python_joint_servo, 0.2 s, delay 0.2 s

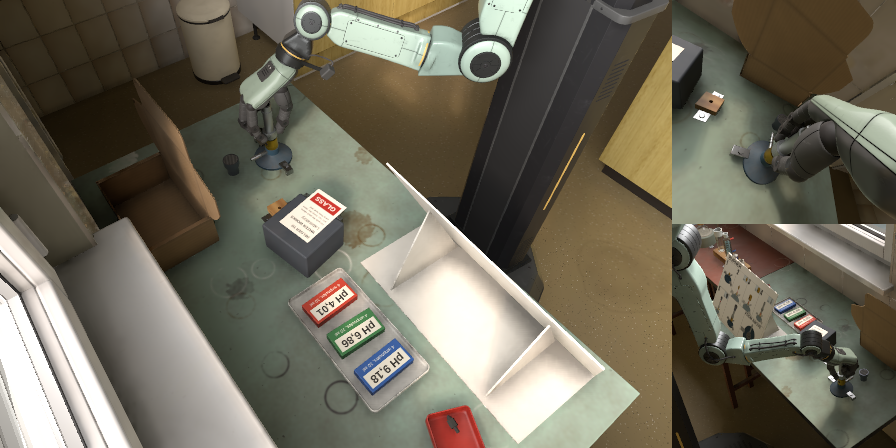R joints 36 -1 104 19 -72 -31, 505 -213 84, 0 0 -100, 100 -10 0, 21, tips 19 36 148, 31 76 150, 8 76 149, -14 49 71. Torso joints 732. Camera 782 594 855, -29 -52 -80, -87 49 0
arm.servo_j([0.632, -0.010, 1.823, 0.328, -1.259, -0.545])
arm.gripper.move(0.021)
arm.move_thumb(0.019, 0.036, 0.148)
arm.move_index(0.031, 0.076, 0.150)
arm.move_middle(0.008, 0.076, 0.149)
arm.move_ring(-0.014, 0.049, 0.071)
torso.move(0.732)

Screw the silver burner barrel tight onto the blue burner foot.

arm.servo_j([0.482, -0.066, 1.880, -0.047, -1.168, 0.072])
arm.gripper.move(0.006)
arm.move_thumb(0.023, 0.061, 0.140)
arm.move_index(0.029, 0.062, 0.146)
arm.move_middle(0.007, 0.065, 0.144)
arm.move_ring(-0.014, 0.052, 0.068)
